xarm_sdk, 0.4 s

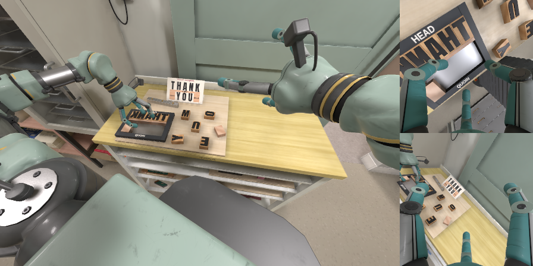R 414 81 379, 60 74 -29, 78 -63 0, 142, tips 0 -82 147, 71 41 147, -71 41 147. L 364 482 100, 14 -36 -92, 33 -86 38, 78, tips 0 46 147, 41 -23 147, -41 -24 146. Base. Camera 91 40 544, 55 32 -77, 50 -87 0
right.set_servo_cartesian([413.7, 81.0, 378.9, -179.8, -72.9, 50.7])
right.set_gripper_position(850)
right.move_thumb(0.0, -81.8, 146.7)
right.move_index(70.7, 40.8, 146.7)
right.move_middle(-70.7, 40.8, 146.7)
left.set_servo_cartesian([363.5, 481.6, 100.0, 157.5, -0.2, 21.0])
left.set_gripper_position(465)
left.move_thumb(0.0, 46.3, 146.7)
left.move_index(40.5, -23.1, 146.8)
left.move_middle(-41.1, -24.0, 146.3)
base.move(0.0, 0.0, 0.0)

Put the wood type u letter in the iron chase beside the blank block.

right.set_servo_cartesian([413.5, 81.2, 379.0, -180.0, -72.9, 50.9])
left.set_servo_cartesian([424.1, 386.3, 100.9, 157.0, -0.2, 20.3])
left.move_thumb(0.0, 46.5, 146.7)
left.move_index(39.9, -23.9, 147.0)
left.move_middle(-41.0, -24.3, 146.3)
